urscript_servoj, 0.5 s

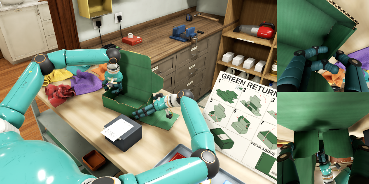R joints 102 63 -53 80 129 -63 -147, 622 -61 901, 4 85 -53, -100 4 -1, 126, tips 0 -84 140, 12 75 145, -12 82 142. L joints 145 49 -100 73 103 -90 -16, 639 134 917, 17 19 -97, -40 91 10, 0, tips 0 23 141, 12 4 133, -12 22 98. Torso joints 299. Base. Camera -128 -489 1555, 71 44 -55, 51 -86 -2
servoj([1.7757, 1.1021, -0.9217, 1.4021, 2.2576, -1.0925, -2.5570]) # right
rq_move(0) # right
set_thumb([0.000, -0.084, 0.140]) # right
set_index([0.012, 0.075, 0.145]) # right
set_middle([-0.012, 0.082, 0.142]) # right
servoj([2.5380, 0.8575, -1.7434, 1.2663, 1.8034, -1.5643, -0.2865]) # left
rq_move(255) # left
set_thumb([0.000, 0.023, 0.141]) # left
set_index([0.012, 0.004, 0.133]) # left
set_middle([-0.012, 0.022, 0.098]) # left
set_torso([0.299])
set_base([0.000, 0.000, 0.0000])

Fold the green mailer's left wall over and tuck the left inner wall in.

servoj([1.7966, 1.0560, -0.9249, 1.3435, 2.2510, -1.1194, -2.5753]) # right
set_thumb([0.000, -0.081, 0.142]) # right
set_index([0.012, 0.071, 0.147]) # right
set_middle([-0.012, 0.080, 0.143]) # right
servoj([2.5380, 0.8569, -1.7432, 1.2650, 1.8044, -1.5651, -0.2874]) # left
set_thumb([0.000, 0.012, 0.138]) # left
set_index([0.012, 0.016, 0.124]) # left
set_middle([-0.012, 0.022, 0.097]) # left
set_base([0.000, 0.000, -0.0001])
